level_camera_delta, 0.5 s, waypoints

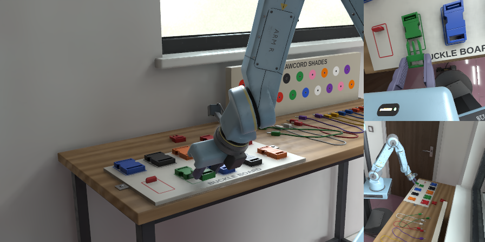R 55 319 867, -34 79 51, 84 0 55, 33. Base. Camera 1160, -1 24 97, 100 3 0

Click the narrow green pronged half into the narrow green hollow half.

R494516510500500500490 B500500500
